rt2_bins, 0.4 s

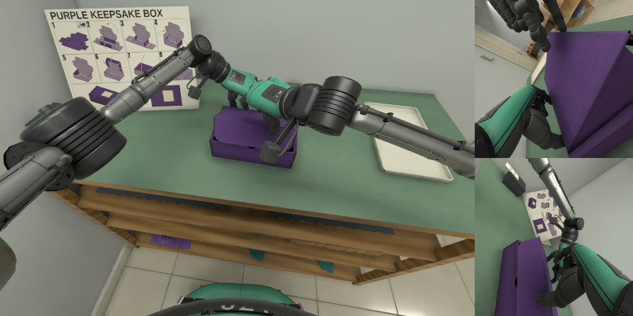R 492 -26 145, 46 1 -89, 59 74 32, 49, tips 21 1 124, 15 87 126, 6 43 75, -10 40 66, -22 39 60. L 629 -4 59, 25 -18 -95, 24 96 -12, 46, tips 15 -5 124, 14 -88 125, 6 -43 75, -10 -40 66, -22 -39 60. Base. Head 3 47. Camera 118 4 471, 61 3 -79, 5 -100 0

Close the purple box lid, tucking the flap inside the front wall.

0 119 129 108 139 100 151 154 127 131 128 128 128 128 128 128 128 128 128 128 128 128 128 128 128 128 128 128 128 132 128 128 128 128 127 128 128 128 128 128 128 128 128 128 128 128 128 128 128 128
